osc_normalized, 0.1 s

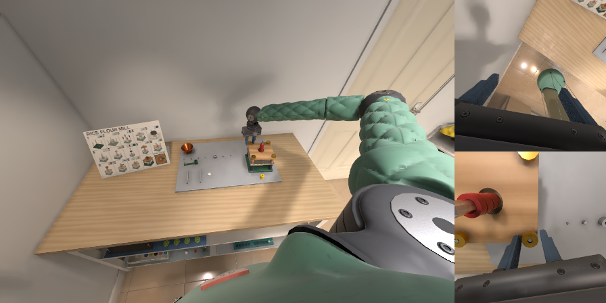R 735 -498 155, 0 0 -100, 17 98 0, 35. L 589 556 633, 0 0 -100, 0 -100 0, 110. Base. Head -26 45. Camera 135 -36 813, 63 -31 -71, -44 -90 0

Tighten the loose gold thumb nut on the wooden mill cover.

[-0.001, 0.000, 0.002, -0.003, 0.001, 0.310, 0.36, 0.000, 0.000, 0.000, 0.000, 0.000, 0.000, -1.00, 0.000, 0.000, 0.000, 0.000, 0.000]
